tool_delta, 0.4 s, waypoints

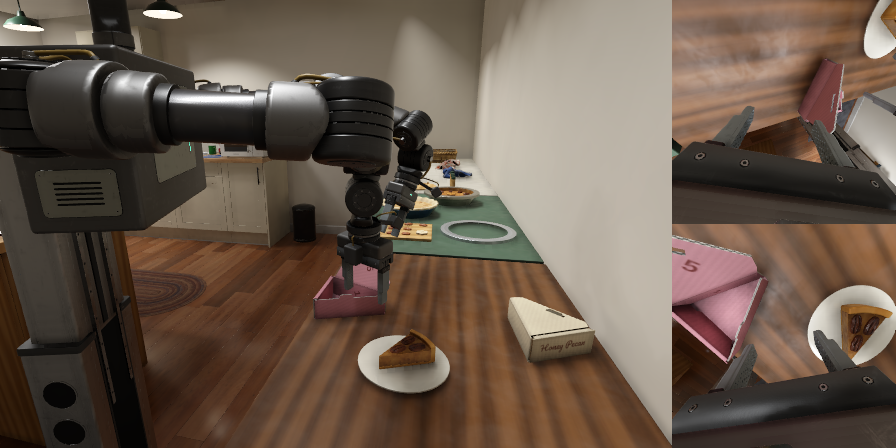R 54 359 734, 2 100 7, 72 3 -69, 80. L 136 304 979, -35 91 -24, -50 -39 -78, 80. Base. Camera 1320, -1 28 96, 100 2 0

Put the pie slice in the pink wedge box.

R505639505497486538500 L500501500500500500500 B500500500
